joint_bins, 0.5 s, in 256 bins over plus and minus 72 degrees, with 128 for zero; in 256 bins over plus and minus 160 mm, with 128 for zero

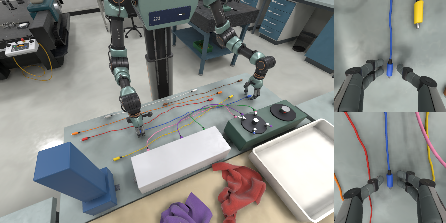R joints 5 14 91 14 -96 1, 442 -321 867, -1 0 -100, 100 -1 -1, 27, tips 0 -23 145, 12 22 147, -12 22 147. L joints 8 27 80 26 -90 -5, 456 419 867, 0 0 -100, -100 1 0, 27, tips 0 23 145, 12 -22 147, -12 -22 147. Torso joints 861. Base. Camera 934 -335 1571, -61 22 -76, 38 93 -3

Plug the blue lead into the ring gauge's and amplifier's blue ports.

128 128 127 128 128 128 37 128 132 128 128 125 128 128 125 128 129 128 127 128 128 128 36 128 124 128 128 131 128 128 132 128 128 128 128 128
